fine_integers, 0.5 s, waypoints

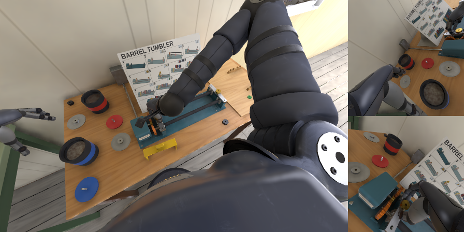R 400 -76 921, 0 0 -100, 98 21 0, 34, tips 15 22 125, 24 71 125, 6 71 125, -10 40 66, -21 39 60. L 430 300 1041, 0 0 -100, -87 50 0, 96, tips 15 12 123, 21 -106 124, 4 -106 125, -13 -107 122, -28 -104 102. Base. Camera 111 -30 1387, 47 -22 -85, -43 -90 0
39976,-7589,92107,19694,24451,-22,3387,1498,2244,12460,2374,7115,12530,637,7147,12491,-1013,4019,6600,-2148,3910,5961,42986,30008,104097,-15687,27207,11,9600,1510,1200,12308,2107,-10568,12423,400,-10621,12529,-1252,-10687,12155,-2813,-10439,10221,0,0,0

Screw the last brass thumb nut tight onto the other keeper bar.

40096,-7704,92115,19759,24426,-5,2413,1491,2832,12463,2374,6615,12530,638,6747,12491,-1027,4026,6506,-2074,3918,5921,42989,30088,104029,-15798,27156,-63,9600,1510,1198,12309,2107,-10567,12423,400,-10621,12529,-1252,-10687,12155,-2813,-10439,10221,9,0,8
